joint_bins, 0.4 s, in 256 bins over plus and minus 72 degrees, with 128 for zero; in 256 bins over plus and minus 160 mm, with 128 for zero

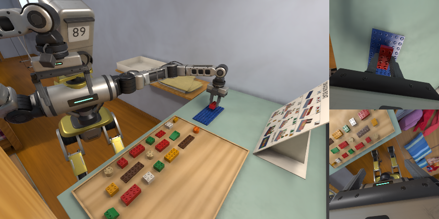R joints 158 20 -106 95 -27 97 -110, 271 -45 319, 0 0 -100, 0 -100 0, 110. L joints 89 97 -79 69 87 -99 -103, 272 673 50, 0 0 -100, 96 26 0, 30. Torso joints 217. Base. Camera 793 -50 563, -69 47 -56, 56 83 1

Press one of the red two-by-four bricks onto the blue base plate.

128 128 128 128 128 128 128 255 125 129 124 129 131 134 128 0 128 128 128 128
